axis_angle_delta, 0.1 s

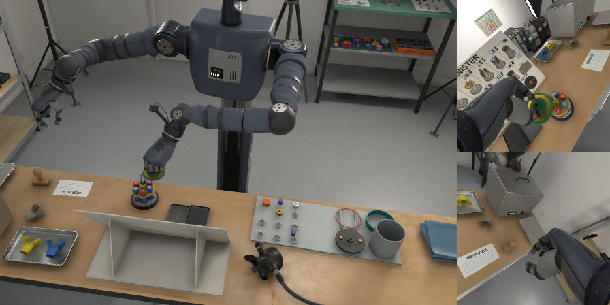R 439 -540 233, 0 0 -100, 64 -77 0, 11, tips 15 28 124, 15 65 125, 6 44 74, -10 40 66, -22 39 60. L 487 -140 164, -6 -16 -98, -94 33 0, 5, tips 15 -32 124, 16 -59 125, 7 -45 62, -11 -43 56, -22 -42 51. Base. Camera 1375 335 1112, -73 -18 -66, -26 96 3

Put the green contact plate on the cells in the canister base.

right position: 0.0 0.0 0.1; gripper: 1.1; thumb: 0.0 0.0 0.0; index: 0.0 0.0 0.1; middle: 0.0 0.0 0.0; ring: 0.0 0.0 0.0; little: 0.1 0.0 0.0
left position: 0.1 -3.7 0.4; rotation: -0.30 -0.63 -0.72 0.7; gripper: 0.0; thumb: 0.2 -1.8 -0.6; index: 0.3 1.7 -0.7; middle: 0.0 0.0 0.0; ring: 0.0 0.0 0.0; little: 0.0 0.0 0.0
base: 0.0 0.0 0.0
